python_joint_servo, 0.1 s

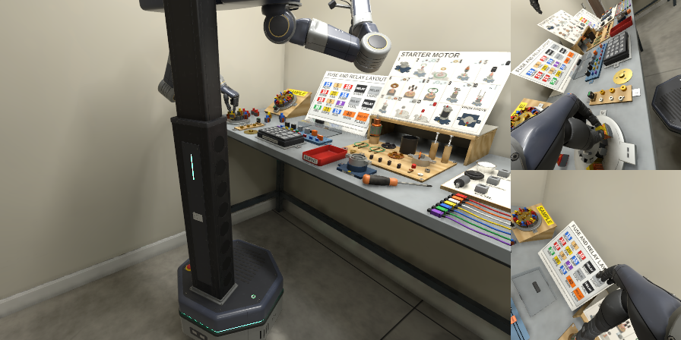R joints 73 77 -49 103 70 -98 17, 462 -372 1237, 0 0 -100, 100 0 0, 96, tips 15 -12 123, 21 106 124, 4 106 125, -13 107 122, -28 104 102. L joints 67 37 -67 82 75 -90 -79, 434 239 934, 1 -7 -100, -15 99 -7, 0, tips 15 -37 125, 17 -55 126, 6 -45 63, -10 -43 56, -22 -42 50. Torso joints 700. Base. Camera -862 -655 1267, 79 46 -40, 50 -87 -1
right.servo_j([1.267, 1.345, -0.849, 1.796, 1.229, -1.705, 0.296])
right.gripper.move(0.096)
right.move_thumb(0.015, -0.012, 0.123)
right.move_index(0.021, 0.106, 0.124)
right.move_middle(0.004, 0.106, 0.125)
right.move_ring(-0.013, 0.107, 0.122)
right.move_little(-0.028, 0.104, 0.102)
left.servo_j([1.164, 0.649, -1.161, 1.437, 1.303, -1.575, -1.377])
left.gripper.move(0.000)
left.move_thumb(0.015, -0.037, 0.125)
left.move_index(0.017, -0.055, 0.126)
left.move_middle(0.006, -0.045, 0.063)
left.move_ring(-0.010, -0.043, 0.056)
left.move_little(-0.022, -0.042, 0.050)
torso.move(0.700)
base.move(0.000, 0.000, 0.000)

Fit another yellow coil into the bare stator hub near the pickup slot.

left.servo_j([1.166, 0.642, -1.164, 1.425, 1.296, -1.568, -1.392])
left.move_thumb(0.017, -0.047, 0.122)
left.move_index(0.018, -0.045, 0.123)
left.move_middle(0.006, -0.044, 0.063)
left.move_little(-0.021, -0.041, 0.051)
